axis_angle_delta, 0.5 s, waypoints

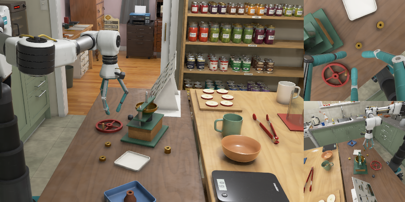R 504 -152 169, 0 0 -100, -99 -12 0, 40, tips 0 -27 200, 23 13 200, -23 13 200. Base. Camera 564 -1395 700, 8 93 -37, 100 -8 3

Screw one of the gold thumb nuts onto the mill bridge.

position: -1.5 -1.0 -13.2; rotation: -0.01 0.00 1.00 12.3; gripper: 4.0; index: 0.0 0.0 0.0; middle: 0.0 0.0 0.0
base: 0.0 0.0 0.0
